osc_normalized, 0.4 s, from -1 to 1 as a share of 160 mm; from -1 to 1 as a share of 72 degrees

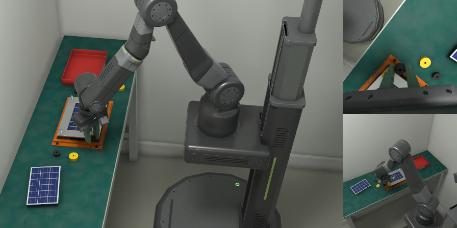R 490 126 67, 1 -1 -100, 68 73 0, 24. Base. Camera 167 1401 1376, 3 -74 -68, -100 -8 4

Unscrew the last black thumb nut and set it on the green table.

[0.004, 0.206, -0.284, 0.000, 0.004, -0.140, 0.69, 0.000, 0.000, 0.000]
